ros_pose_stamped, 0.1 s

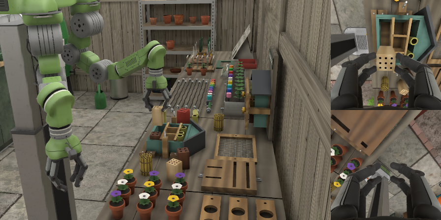R 292 -574 208, 1 1 -100, -71 -70 -1, 20, tips 19 -18 147, 18 18 147, -18 18 146, -18 -18 147. L 415 95 198, 1 1 -100, 100 -1 1, 40, tips 18 28 146, 18 -28 146, -18 -28 146, -18 28 146. Base. Camera 753 -1432 771, -18 92 -35, 98 18 -3
right_pose: {position: {x: 0.2923, y: -0.5736, z: 0.2076}, orientation: {x: -0.923, y: 0.384, z: -0.002, w: 0.004}}
right_gripper: {position: 0.0198}
right_thumb: {thumb_x: 0.0188, thumb_y: -0.0181, thumb_z: 0.1468}
right_index: {index_x: 0.0184, index_y: 0.0177, index_z: 0.1465}
right_middle: {middle_x: -0.0184, middle_y: 0.0178, middle_z: 0.1465}
right_ring: {ring_x: -0.0184, ring_y: -0.0179, ring_z: 0.1466}
left_pose: {position: {x: 0.4155, y: 0.0950, z: 0.1980}, orientation: {x: 0.711, y: 0.703, z: 0.006, w: 0.001}}
left_gripper: {position: 0.0399}
left_thumb: {thumb_x: 0.0183, thumb_y: 0.0279, thumb_z: 0.1463}
left_index: {index_x: 0.0184, index_y: -0.0280, index_z: 0.1464}
left_middle: {middle_x: -0.0184, middle_y: -0.0283, middle_z: 0.1461}
left_ring: {ring_x: -0.0184, ring_y: 0.0278, ring_z: 0.1464}
base: {forward: 0.0000, left: 0.0000, turn_left: 0.000}

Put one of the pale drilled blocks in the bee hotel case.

right_pose: {position: {x: 0.2925, y: -0.5732, z: 0.2078}, orientation: {x: -0.923, y: 0.384, z: -0.002, w: 0.004}}
right_gripper: {position: 0.0201}
right_thumb: {thumb_x: 0.0188, thumb_y: -0.0183, thumb_z: 0.1469}
right_index: {index_x: 0.0184, index_y: 0.0180, index_z: 0.1466}
right_middle: {middle_x: -0.0184, middle_y: 0.0181, middle_z: 0.1466}
right_ring: {ring_x: -0.0184, ring_y: -0.0184, ring_z: 0.1466}
left_pose: {position: {x: 0.4125, y: 0.0910, z: 0.1845}, orientation: {x: 0.710, y: 0.704, z: 0.002, w: 0.001}}
left_gripper: {position: 0.0252}
left_thumb: {thumb_x: 0.0183, thumb_y: 0.0173, thumb_z: 0.1436}
left_index: {index_x: 0.0184, index_y: -0.0126, index_z: 0.1425}
left_middle: {middle_x: -0.0184, middle_y: -0.0140, middle_z: 0.1424}
left_ring: {ring_x: -0.0184, ring_y: 0.0132, ring_z: 0.1427}
base: {forward: -0.0001, left: 0.0000, turn_left: 0.000}
